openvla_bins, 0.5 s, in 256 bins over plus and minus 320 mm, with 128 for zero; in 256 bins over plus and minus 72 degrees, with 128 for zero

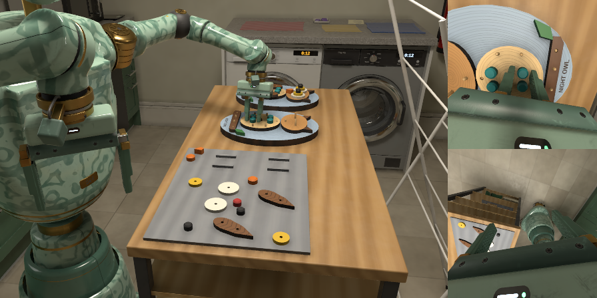R -201 62 607, 2 89 45, -94 18 -30, 110. L 97 -104 1404, -5 97 25, -94 -13 30, 30. Base. Camera 594, -2 -89 -45

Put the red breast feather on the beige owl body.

128 128 128 128 128 128 255 127 120 122 128 128 128 63 128 128 128
